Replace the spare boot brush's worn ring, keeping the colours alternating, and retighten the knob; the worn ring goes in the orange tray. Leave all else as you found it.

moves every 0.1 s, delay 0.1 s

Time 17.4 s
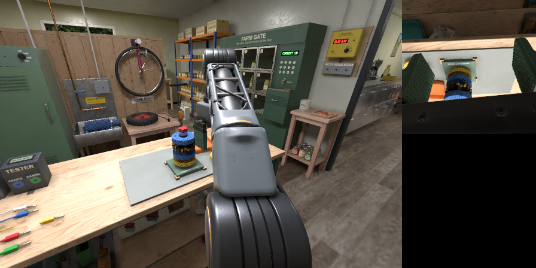C524 R510553356500600500422500438094e513546283

hold
R500498500
R500493500e500493500
R500487500e500486499
R500481500e500480500
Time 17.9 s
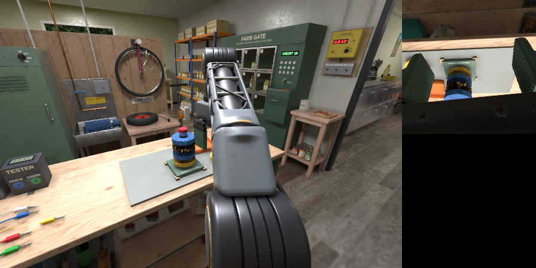C524 R510553356500600501422501438094e513546283

R500476500e500479502
R500474500e500479503
R500477500e500479502
R500479500e500479500
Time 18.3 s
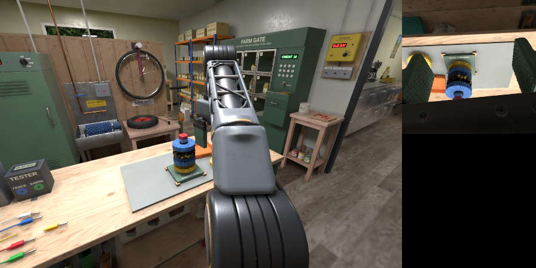C524 R510551356500600500422500438094e513546284

R500478500e500479500
R500478500e500478500
R500479500e500479500
R500480500e500479500
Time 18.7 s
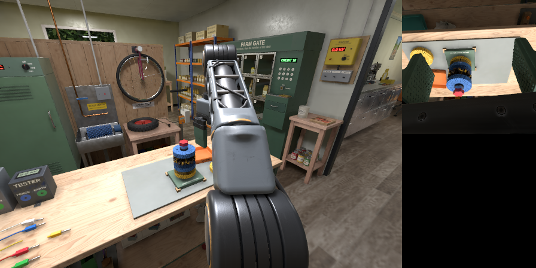C524 R510551356500600500422500438094e513546284

R500479500e500479500
R500479500e500479500
R500479500e500479500
R500480500e500479500
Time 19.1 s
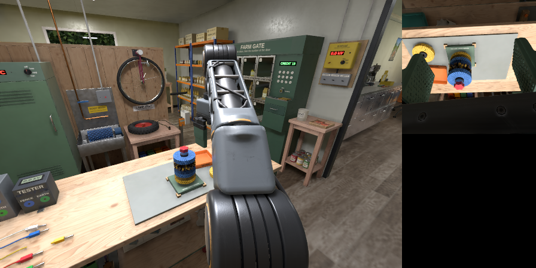C524 R510551356500600500422500438094e513546284

R500482500e500479498
R500487500e500480496
R500493500e500488497
R500498500
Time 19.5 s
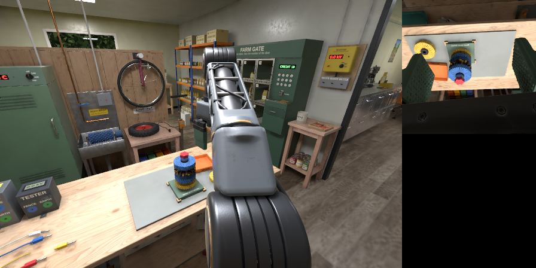C524 R510553356500600500422500438094e513546283

hold
hold
hold
B500500498
B500500490
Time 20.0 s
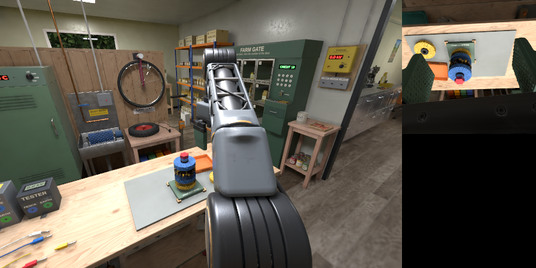C524 R510553356500600500422500438094e513546283

B500500477
B500500462
B500500449
R501500500 B500500439
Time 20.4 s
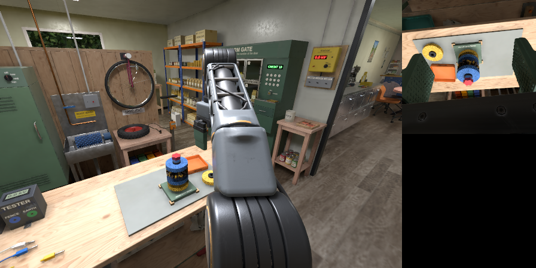C524 R510553356500600500422501438094e513546283

B500500432
B500500427
B500500424
B500500423
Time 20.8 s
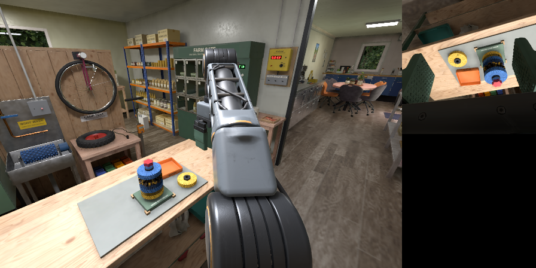C524 R510553356500600500422500438094e513546283

B500500426
B500500431
B500500439
B500500449
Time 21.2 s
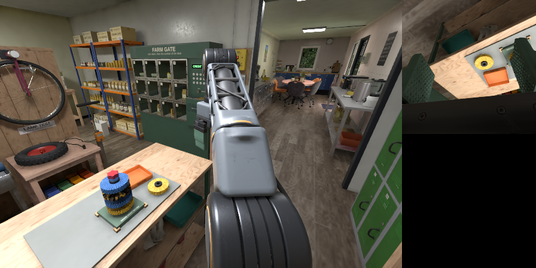C524 R510553356500600500422500438094e513546283

B500500462
B500500475
B500500489
R499500500 B505500504
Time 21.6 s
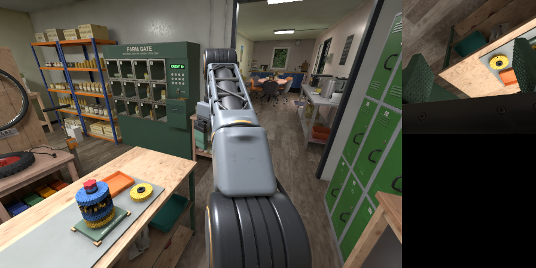C524 R510553356500600500422500438094e513546283

B515500520
B529501537
B540502551
R498500501 B549503562
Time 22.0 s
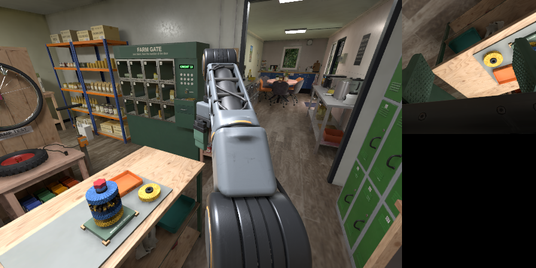C524 R510553356500600501422500438094e513546283

R498500500 B555503567
B558504570
B557504570
B553504566
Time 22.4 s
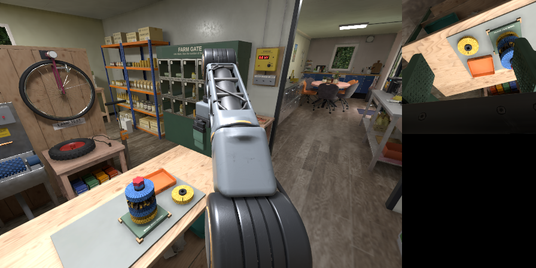C524 R509553356500600500422500438094e513546282

B546503555
B537502543
B526501529
R502499499 B513501514
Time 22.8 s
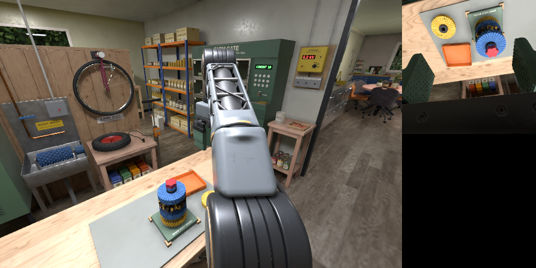C524 R509553356500600500422501438094e513546282

hold
hold
hold
hold
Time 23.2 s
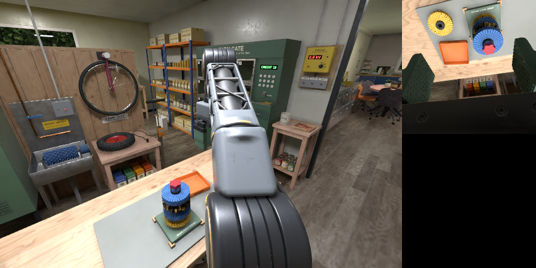C524 R510553356500600500422501438094e513546283

R495505502500504500500 B500500500
R489511504500510500500
R478522508499518500500
R470530511499525500500
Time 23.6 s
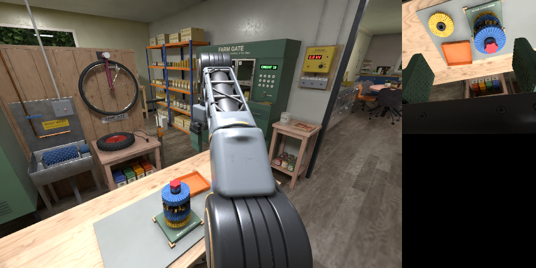C524 R505558358500600500413500450094e513546282

R464536513500529500500
R462538513501531500500
R461539514500532500500
R461539515500532500500
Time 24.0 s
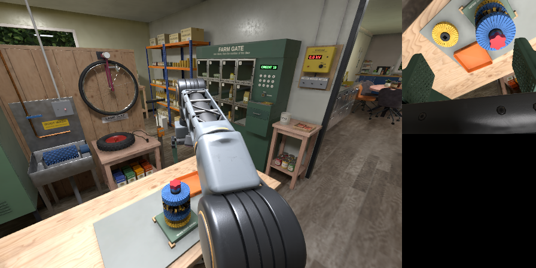C524 R489574364501600500400501492094e511546285

R461539515500532501500
R462538513501531501500
R466534512501528500500
R472528511500523500500
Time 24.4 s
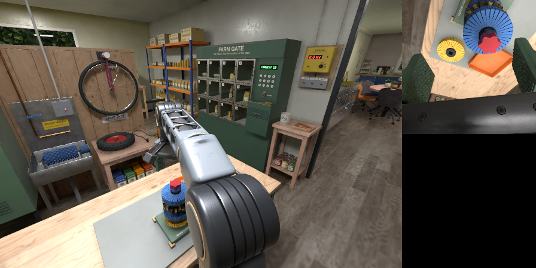C524 R473590369501600500407501536094e507547291

R481519508500516501500
R489511504500510501500
R495505501
hold
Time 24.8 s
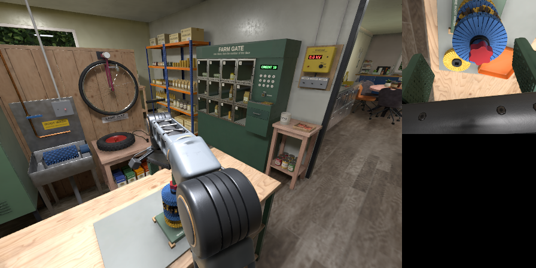C524 R467596371500600500414500552094e505548295

hold
hold
R501502503500506500500
R502505506500514500500
R504509510500525500500
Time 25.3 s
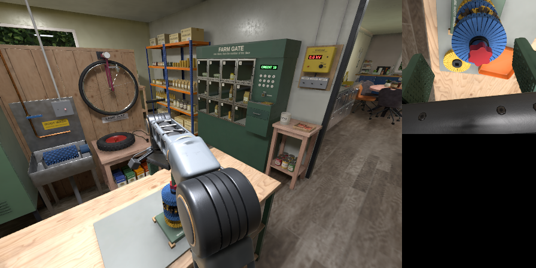C524 R467596372500600500418500557094e504549296

R505512513500535499500
R507514515500542499500
R507515516500544500500
R507515516501544500500
